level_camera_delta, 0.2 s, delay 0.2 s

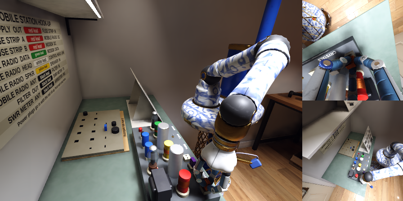R 183 409 317, -10 100 -1, -69 -7 -72, 8, tips 0 -13 146, 9 6 145, -11 6 146. Base. Camera 497, 1 40 92, 100 -3 0

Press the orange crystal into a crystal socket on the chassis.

R499497500500500500501t500498500i501501500m499501500 B500500500
